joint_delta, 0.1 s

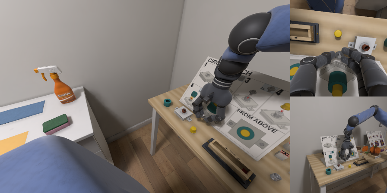R joints 124 8 -103 118 -67 25 119, 547 138 888, 1 1 -100, 14 99 1, 15, tips 0 -20 176, 15 18 178, -15 18 178. Torso joints 459. Base. Camera 111 62 1286, 50 59 -63, 76 -65 0

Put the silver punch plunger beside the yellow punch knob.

R481506484514505474500485t500506498i500495499m500496499 B500500500
